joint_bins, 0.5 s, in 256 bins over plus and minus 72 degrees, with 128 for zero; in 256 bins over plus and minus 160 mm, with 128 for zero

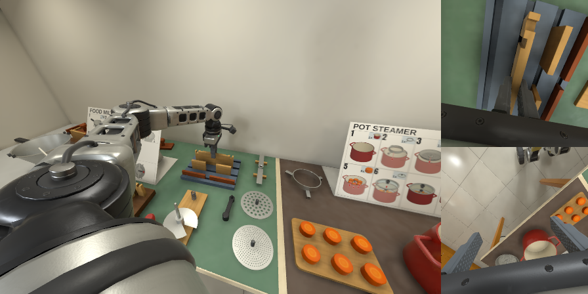R joints 10 130 22 109 -40 102 -151, 282 -321 432, 0 0 -100, 0 100 0, 110. L joints 77 70 -87 72 89 -80 125, 452 505 81, 0 0 -100, -84 -54 0, 11. Torso joints 474. Base. Head 48 34. Camera 99 66 504, 55 62 -56, 74 -67 0

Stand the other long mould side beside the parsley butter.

128 128 128 128 128 128 128 255 139 141 136 155 128 109 134 0 128 128 128 128 128 128
